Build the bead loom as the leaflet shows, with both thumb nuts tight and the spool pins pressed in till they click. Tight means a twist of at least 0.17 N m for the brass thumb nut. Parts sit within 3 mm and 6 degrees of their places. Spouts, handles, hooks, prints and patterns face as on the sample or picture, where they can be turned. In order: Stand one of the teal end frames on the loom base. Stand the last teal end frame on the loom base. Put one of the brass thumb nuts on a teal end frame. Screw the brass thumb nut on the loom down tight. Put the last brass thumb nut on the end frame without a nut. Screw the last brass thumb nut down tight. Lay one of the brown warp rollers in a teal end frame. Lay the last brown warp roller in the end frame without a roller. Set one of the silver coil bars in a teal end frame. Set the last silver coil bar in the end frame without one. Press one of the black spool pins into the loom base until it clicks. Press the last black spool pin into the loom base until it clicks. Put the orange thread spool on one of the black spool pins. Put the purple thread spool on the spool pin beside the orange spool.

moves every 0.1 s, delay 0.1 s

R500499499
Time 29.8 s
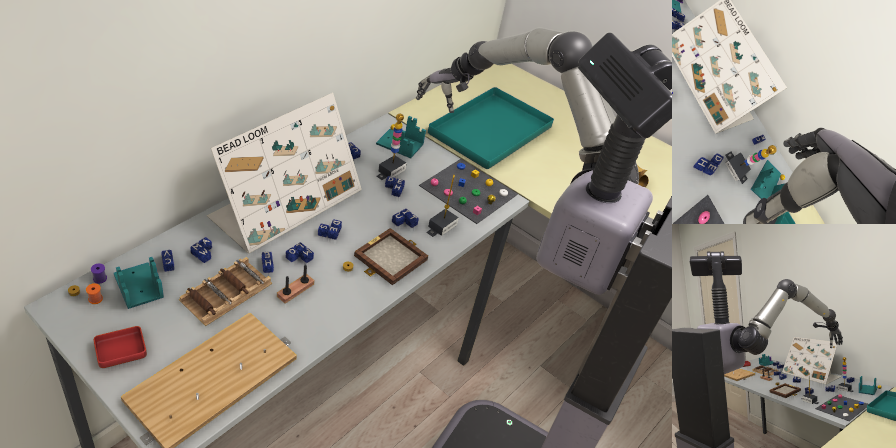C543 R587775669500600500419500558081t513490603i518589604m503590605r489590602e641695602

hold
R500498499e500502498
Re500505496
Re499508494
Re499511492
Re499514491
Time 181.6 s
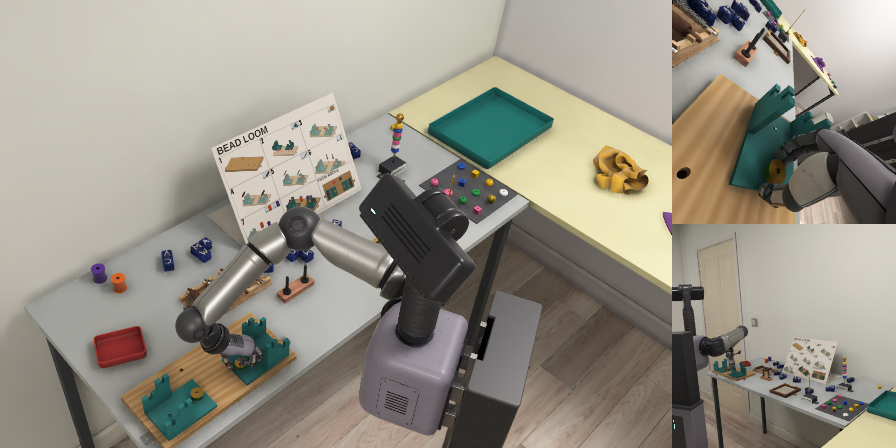C543 R470842500500600500596500529033t513516605i520562606m505562605r492534555e500761526

R501499499
hold
Rt500503500i500496500m500498500
R500499499500501500500t500506500i500493500m500495500
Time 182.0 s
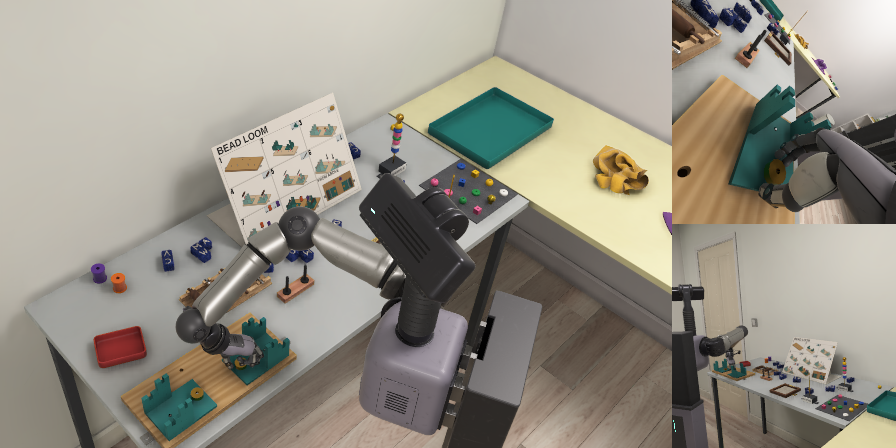C543 R470842500500600500595500530033t513516605i520562606m505562605r492534555e500761526

R500499500500502500500
R500499500500503500500t500505500i500493500m501495500
R501500499500503500500t500500499i500493499m501495500
R501500499500505500500i499498499m500495500
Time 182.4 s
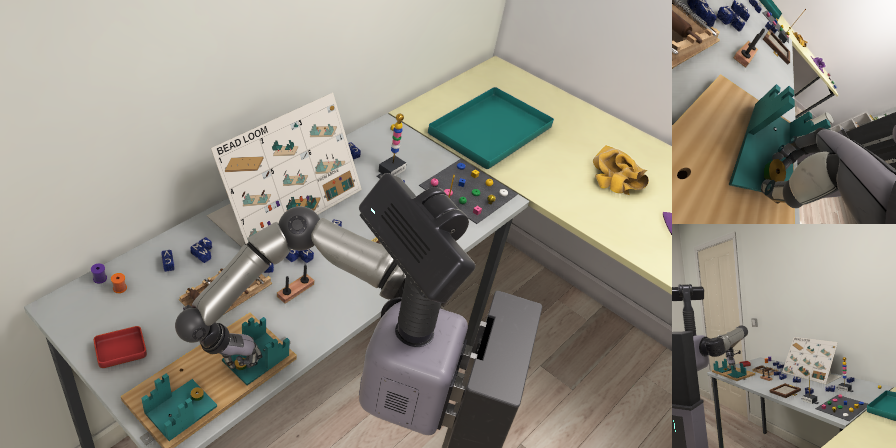C543 R470842500500600500596500528023t513521605i521556606m505556605r492534555e500761526

R500500499500510500500t500506499i499496499m500499500e502505505
R499500499500526501500t501519495i498491497m499495497r500500498
R500499499500546501500t502525492i498487496m499492496
R500499499500561500500t503523493r500500497
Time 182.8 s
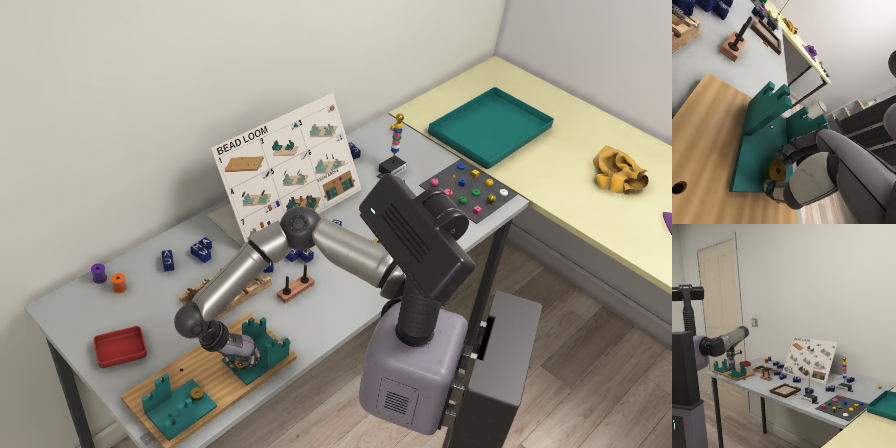C543 R470842500500600500599500511020t512522604i520555606m505555605r492534554e501762527

R501499499500569500500t504521493i498486496
R501499499500572500500m500492497r500500498e529502538
R500499499500573500500r500500498
R500499499499573500500t504523492i497486495m500491496r500500498
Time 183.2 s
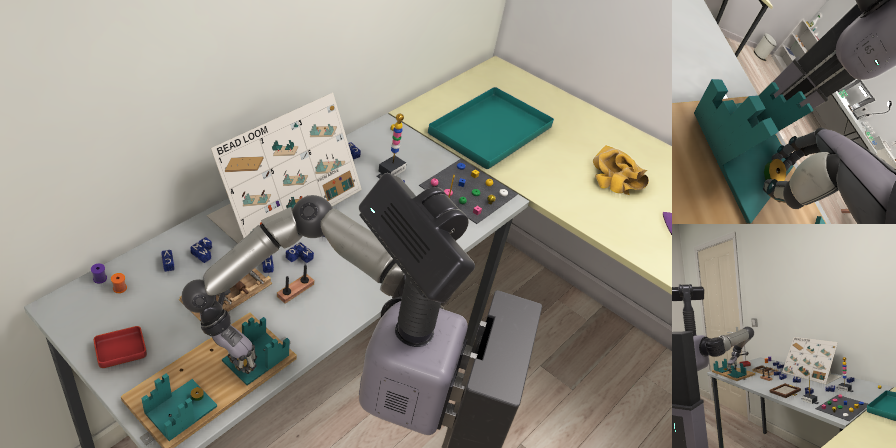C543 R470842500499600501579501439019t511523604i521554606m504554605r492534552e507763537

R500499499499573500500t505526490i497485494m500490495r500500498
R500499499499572500500r500500498
R500499499500573500500t505523492i498486496m500492497r500500498
R500499499500573500500t506523492r500501498
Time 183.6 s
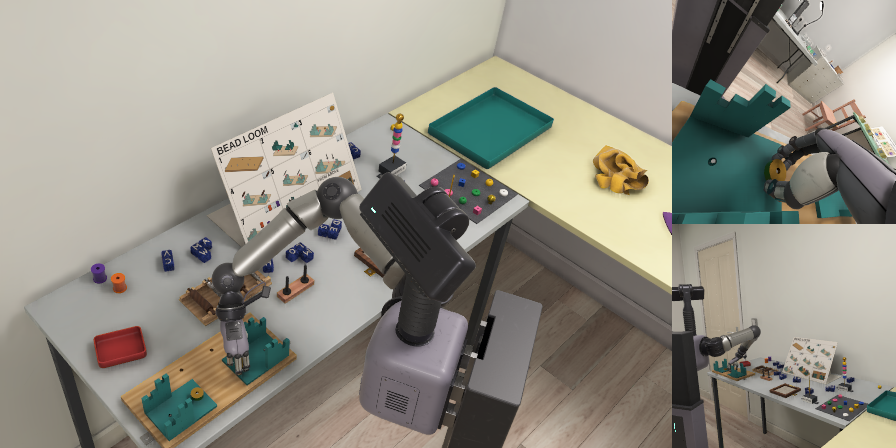C543 R470842500500600501520501402018t511523604i521554605m505554604r492534550e519760549

R500499497499573500500t506526490i497485495m500490496
R500499497498572500500t507529488i496483493m500488495
R500499497499573500500t508530487r500501499
R500499498500573500500e464441425
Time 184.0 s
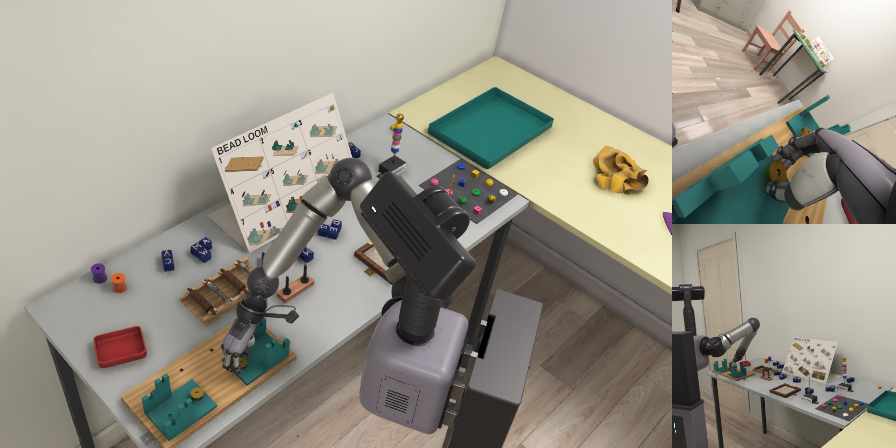C543 R470842499501600499435500424018t507522604i521552605m505554604r492535548e525746549

R500499500502573500500t514531487i497487495
R500499502503568501500t517532487r499501500
R501499502503561501500t520532487m499487494
R500499503503555501500
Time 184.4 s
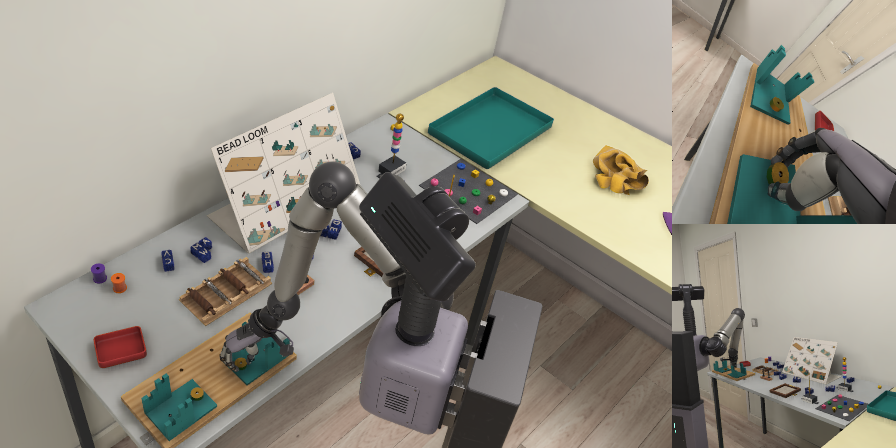C543 R470842499501600498400501493017t508523604i520549605m506556605r491536547e515730524

R499500504502552500500t513530487m498483492
R499500504501551500500e489499451
R502500505501550500500t495518491i498489495m499483493e491505475
R506500502500537500500t493511495i498488495m500487495e494507494
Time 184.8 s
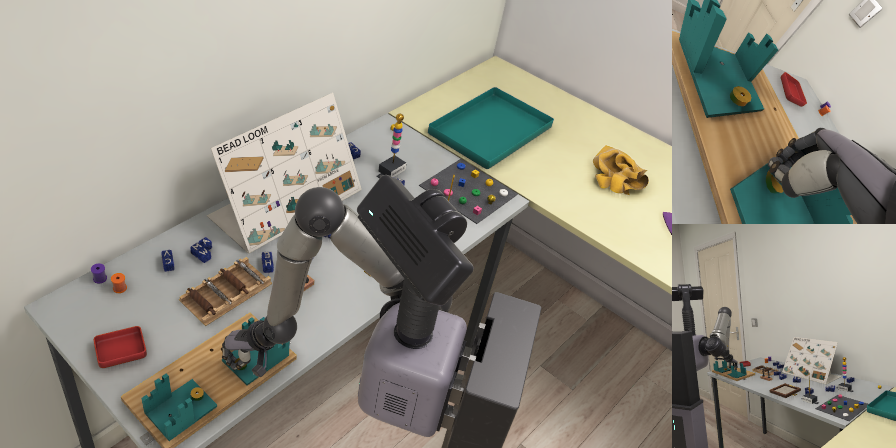C543 R468842499499600500413499549000t524543597i519547604m504551603r491536547e510727503

R507501499500522499500
Rt493511495i498488496m500488495
Rt493512494m500487495
Ri497487495
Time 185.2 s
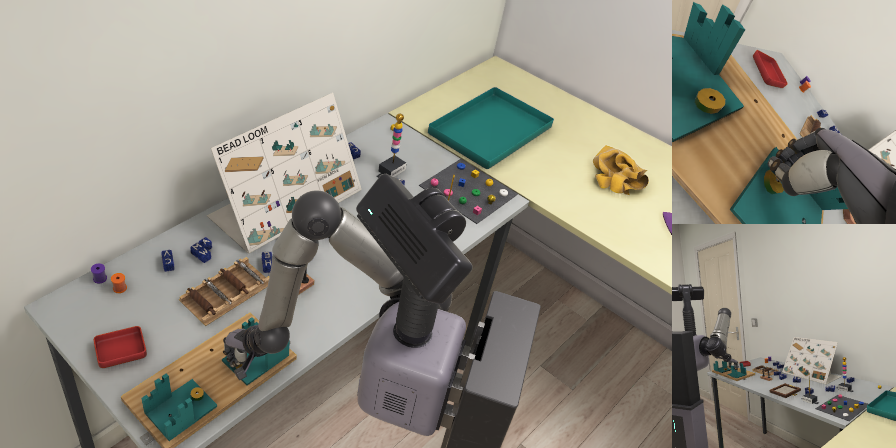C543 R468841500499600501429499570000t524542599i520546604m506551604r491536547e508728501

Rt493513493i497486494m498486494
Rt494511494i498487494
Rt492500500i500497498m499495497r501499503
Rt489483505i499510500m501506500r501498506
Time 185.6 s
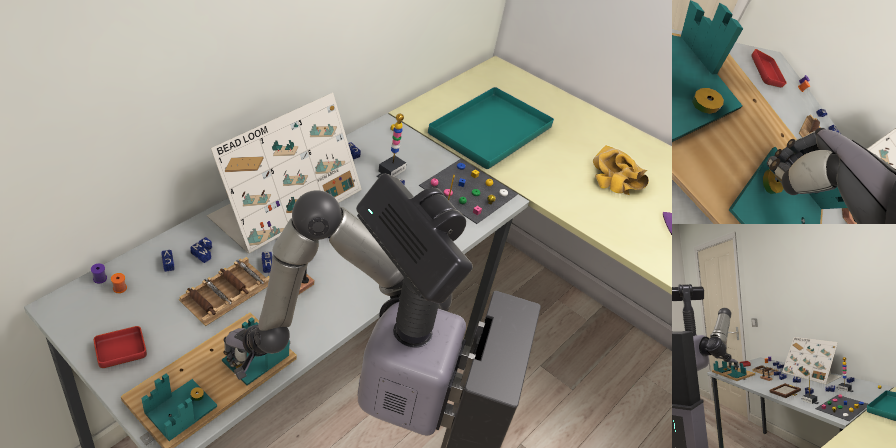C543 R468841500499600501429498571000t525542599i521545605m504550605r491536547e509728501

Rt488474506i500515501m501512501r500499506
Rt487470506i501514501m501512501r500499505
Rt484466506i500509501r500499503
Rt482462505m500502500
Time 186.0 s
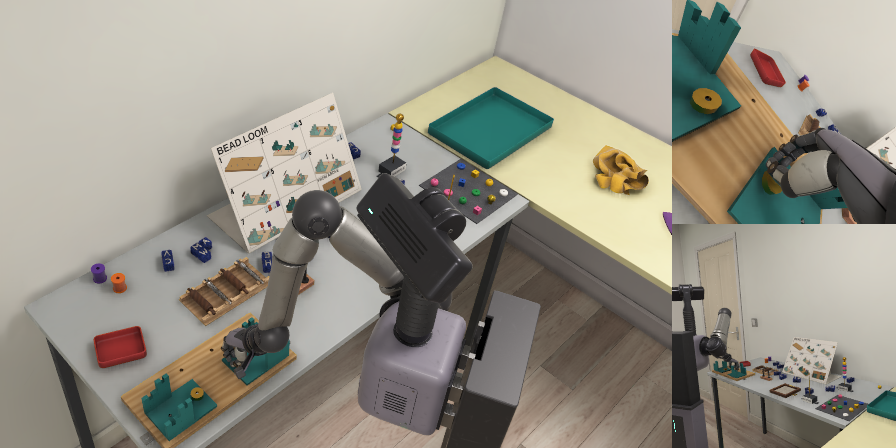C543 R468841501498600501430498571009t525539599i521560606m506562605r492534554e509728501

Rt480459504
Rt477457502
Rt475458500
Rt489488499
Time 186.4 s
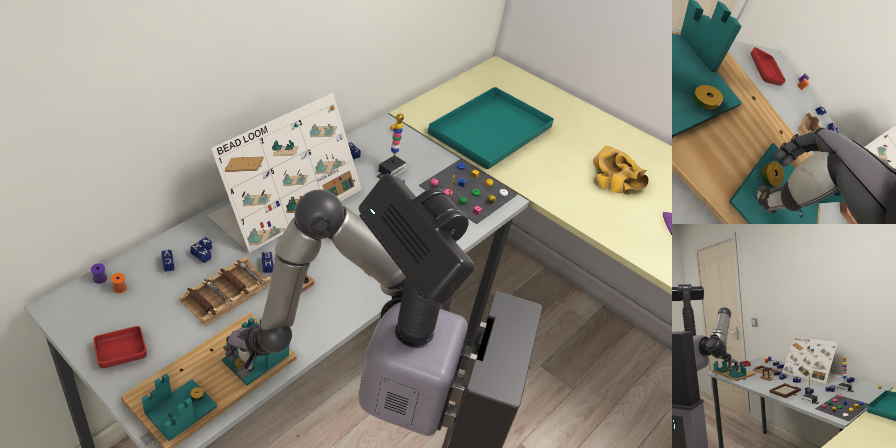C543 R471841500499600501430499571046t509504604i520562606m505563605r492533555e509728501

Rt505513502
Rt510520503
Rt509516501
Rt505509500
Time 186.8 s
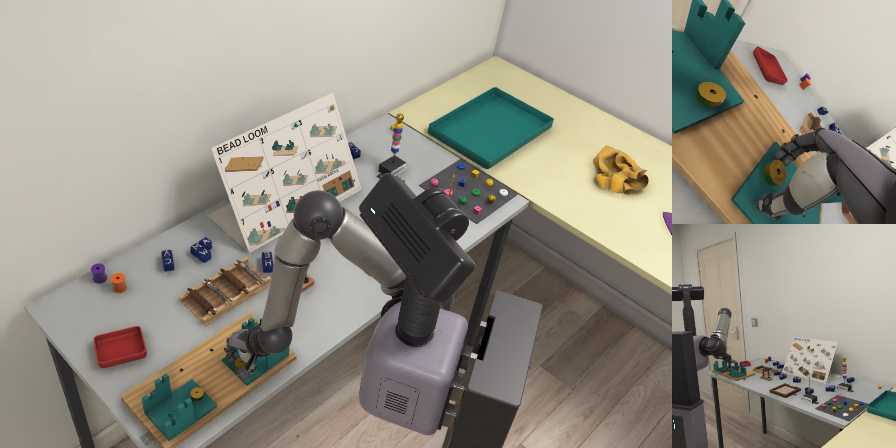C543 R470842500500600500429499570039t509510605i520562606m505563605r492533555e508729501

hold
hold
hold
Rt500505500i500493500m500495500
hold
